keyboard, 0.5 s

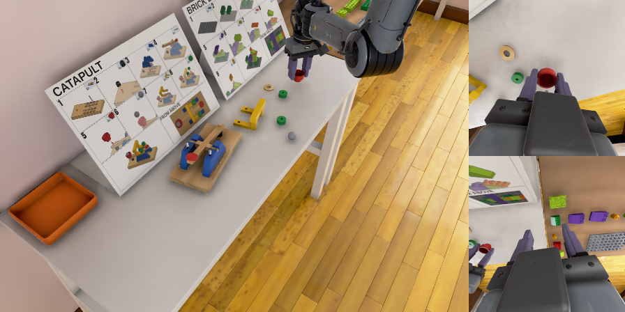R 262 644 1297, 0 100 0, 49 0 87, 60. L 209 732 1036, 0 100 0, 94 0 35, 37. Base. Camera 782, 0 73 68, 100 -1 0

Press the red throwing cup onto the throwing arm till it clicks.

L> a73 r35 s73 k3 j1 x10
